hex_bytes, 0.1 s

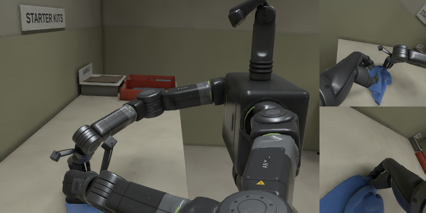R -270 573 920, 11 99 3, -63 5 78, 0, tips 15 37 125, 23 51 126, 4 52 126, -13 47 122, -27 49 109. L -175 421 691, 9 50 86, 99 0 -11, 28, tips 15 -25 124, 21 -69 125, 4 -68 125, -12 -69 122, -27 -71 109. Base. Camera 602, 1 29 96, 100 -4 0

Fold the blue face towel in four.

7F87F87CF80A8017E2FFF800800800800800800800800800800800800800800800800800800800800800B52800800800800800800800800800800800800800800800800800800
